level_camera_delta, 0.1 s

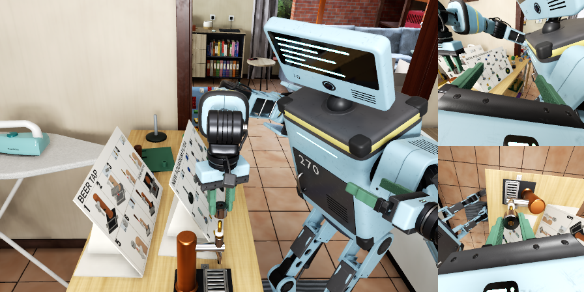R 25 503 631, 1 100 1, -93 1 -36, 31. L 342 407 597, -50 7 86, 85 21 48, 110. Base. Camera 783, 2 48 88, 100 -4 0

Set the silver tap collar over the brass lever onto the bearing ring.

R502508496500500501491 L500500501 B500500500
